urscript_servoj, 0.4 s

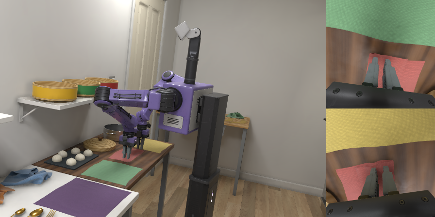R joints 107 23 38 114 -80 -51 -1, 385 -121 832, 0 0 -100, -99 -17 0, 15. L joints 90 32 56 118 -88 -71 31, 350 91 832, 0 0 -100, 99 17 0, 15. Torso joints 814. Base. Camera -567 1549 1457, 43 -88 -18, -88 -45 11
servoj([1.8604, 0.4096, 0.6699, 1.9960, -1.3952, -0.8841, -0.0234]) # right
rq_move(215) # right
servoj([1.5749, 0.5506, 0.9725, 2.0652, -1.5344, -1.2393, 0.5329]) # left
rq_move(214) # left
set_torso([0.814])
set_base([0.000, 0.000, 0.0000])

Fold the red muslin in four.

servoj([1.7935, 0.3782, 0.7285, 1.8010, -1.2567, -0.9273, -0.1929]) # right
rq_move(255) # right
servoj([1.5625, 0.5474, 1.0011, 1.9086, -1.4510, -1.2204, 0.3619]) # left
rq_move(255) # left
set_torso([0.812])
